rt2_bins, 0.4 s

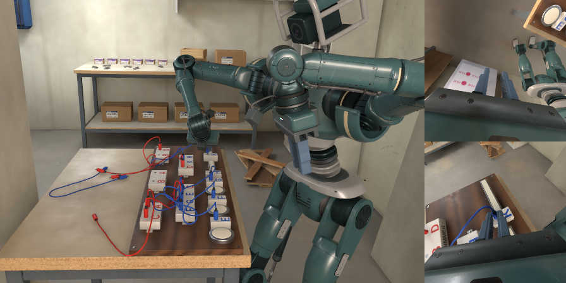R 194 -355 930, -53 -52 -66, -71 71 1, 11. L 412 332 1142, -24 11 -97, -39 -92 -1, 26. Base. Camera 976 848 1432, -53 -79 -31, -84 55 3

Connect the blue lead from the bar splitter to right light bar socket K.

0 128 128 121 128 127 128 239 128 128 128 128 128 128 194 128 128 128
